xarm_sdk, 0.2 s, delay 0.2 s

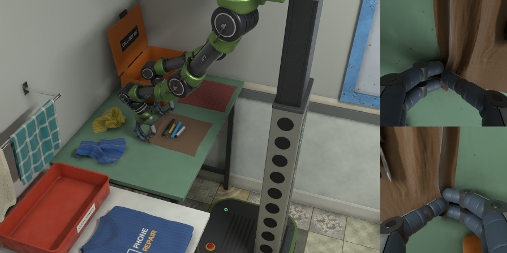R 496 -131 15, 2 0 -100, 100 0 2, 0, tips 0 -4 140, 12 8 143, -12 8 143. L 502 77 15, 2 0 -100, -100 0 -2, 0, tips 0 6 141, 12 -8 144, -12 -9 144. Base. Camera -278 1647 1401, 27 -75 -60, -94 -34 1
right.set_servo_cartesian([496.1, -131.1, 15.2, 178.9, -0.1, 90.1])
right.set_gripper_position(0)
right.move_thumb(0.0, -4.3, 139.7)
right.move_index(11.5, 7.7, 142.9)
right.move_middle(-11.5, 8.0, 143.0)
left.set_servo_cartesian([502.0, 77.1, 14.9, -178.7, 0.0, -90.0])
left.set_gripper_position(0)
left.move_thumb(0.0, 6.0, 140.6)
left.move_index(11.5, -8.5, 144.4)
left.move_middle(-11.5, -8.6, 144.0)
base.move(0.0, 0.0, 0.0)

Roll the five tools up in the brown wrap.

right.set_servo_cartesian([490.5, -131.0, 15.5, 178.8, -0.1, 90.1])
right.move_thumb(0.0, 8.8, 132.7)
right.move_index(11.5, -4.6, 138.0)
right.move_middle(-11.5, -4.0, 138.0)
left.set_servo_cartesian([495.1, 77.3, 15.0, -178.8, 0.0, -90.0])
left.move_thumb(0.0, -8.4, 133.5)
left.move_index(11.5, 5.5, 138.4)
left.move_middle(-11.5, 5.8, 137.9)
